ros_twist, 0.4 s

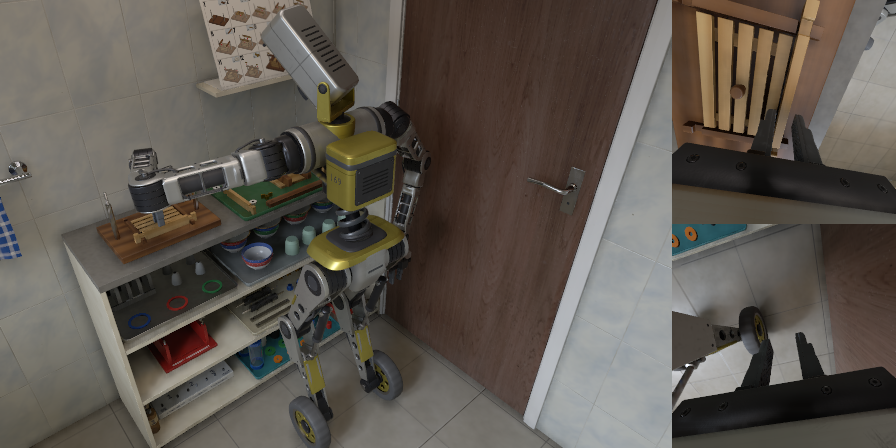R 81 -330 466, 0 0 -100, 0 -100 0, 30. L 384 431 897, 0 0 -100, -100 -3 0, 22. Base. Camera -987 820 1743, 65 -52 -55, -62 -78 0

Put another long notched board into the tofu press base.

right_twist: {linear: {x: 0.000, y: 0.000, z: 0.000}, angular: {x: 0.00, y: 0.00, z: 0.00}}
right_gripper: {position: 0.030}
left_twist: {linear: {x: -0.017, y: -0.088, z: 0.032}, angular: {x: 0.00, y: 0.00, z: -0.45}}
left_gripper: {position: 0.022}
cmd_vel: {linear: {x: 0.000, y: 0.000}, angular: {z: 0.000}}
